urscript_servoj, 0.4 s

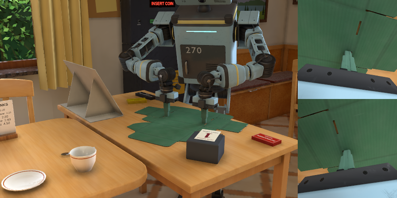R joints 82 27 -84 95 63 -85 81, 460 -104 15, 0 0 -100, 24 97 0, 0. L joints 84 23 -82 83 65 -83 47, 509 103 15, 0 0 -100, 23 97 0, 0. Torso joints 442. Base. Camera 2043 402 541, -90 -34 -26, -35 94 -1
servoj([1.4333, 0.4711, -1.4575, 1.6582, 1.0957, -1.4786, 1.4217]) # right
rq_move(255) # right
servoj([1.4702, 0.3982, -1.4385, 1.4549, 1.1275, -1.4526, 0.8206]) # left
rq_move(255) # left
set_torso([0.442])
set_base([0.000, 0.000, 0.0000])

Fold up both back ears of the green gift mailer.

servoj([1.4470, 0.4723, -1.4447, 1.6505, 1.1088, -1.4890, 1.4059]) # right
servoj([1.4839, 0.3905, -1.4273, 1.4408, 1.1335, -1.4615, 0.8094]) # left
rq_move(254) # left
set_base([0.000, 0.000, -0.0001])
